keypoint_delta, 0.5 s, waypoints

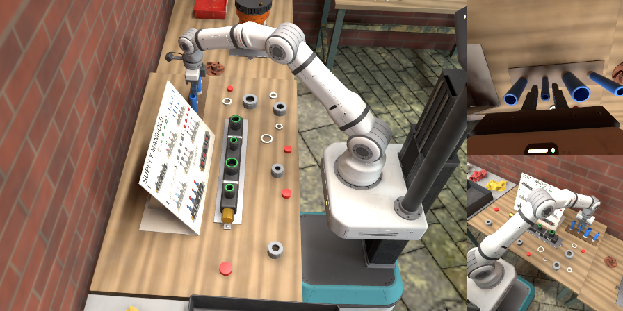R -138 1192 1282, 0 100 0, 7 0 100, 28. Base. Camera 1276, 1 78 63, 100 -1 0

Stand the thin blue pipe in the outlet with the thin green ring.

R500500500501500518498500482 B500500500
